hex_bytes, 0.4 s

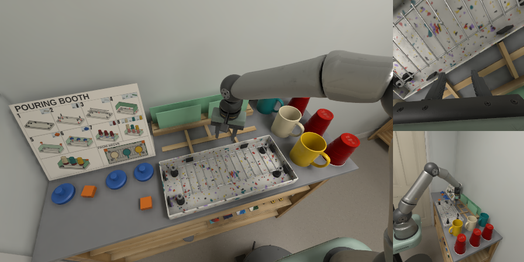R 103 567 426, 0 100 -1, -98 0 22, 48. Base. Camera 682, -1 78 62, 100 1 0

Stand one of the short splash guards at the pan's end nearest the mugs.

5A78AF75E7FC7EDBA5B04800800800
